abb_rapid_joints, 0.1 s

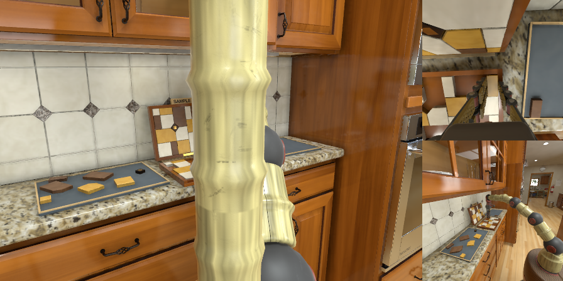R joints 49 44 8 43 0 85 -29, 542 -588 43, 1 0 -100, -34 -94 0, 26. Torso joints 28. Base. Camera -121 322 351, 61 -76 -23, -78 -63 -2
MoveAbsJ [49.1,43.9,7.6,42.5,0.1,85.2,-29.1], vmax, fine, tool0;
g_MoveTo 26.0;
Set_torso [28.4];
Set_base [0.0,0.0,0.0];

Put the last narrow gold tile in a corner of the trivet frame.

MoveAbsJ [49.1,43.9,7.6,42.5,0.1,85.3,-29.1], vmax, fine, tool0;
g_MoveTo 41.1;
Set_base [0.0,0.1,0.0];
